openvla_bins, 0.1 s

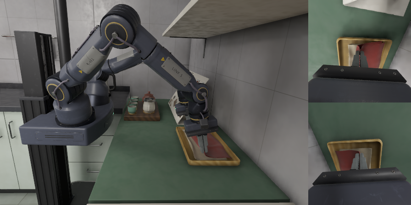R 187 175 659, 20 94 28, -98 20 3, 2. L 178 117 861, 20 94 27, 98 -20 -1, 2. Base. Camera 386, 4 -96 -27

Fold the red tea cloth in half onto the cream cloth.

125 131 129 128 128 129 40 125 130 129 128 128 129 39 128 128 128
